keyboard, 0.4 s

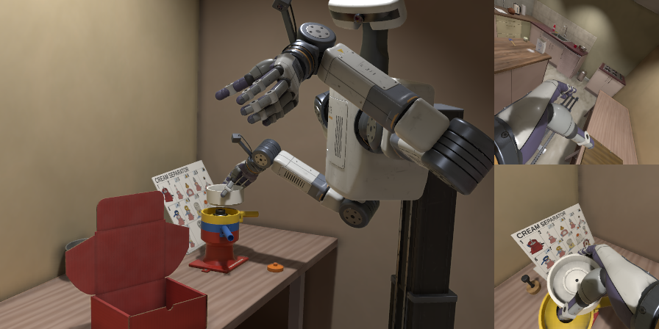R -58 491 2241, -62 79 5, 4 -3 100, 96, tips 15 -20 119, 22 111 121, 4 111 124, -12 108 121, -28 102 103. L -19 97 1116, -84 46 -29, -33 -1 94, 96, tips 15 12 123, 21 -106 124, 4 -106 125, -13 -107 122, -28 -104 102. Base. Camera 723, 1 18 98, 100 -3 0

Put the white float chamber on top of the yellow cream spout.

R> a12 f5 s45 q1
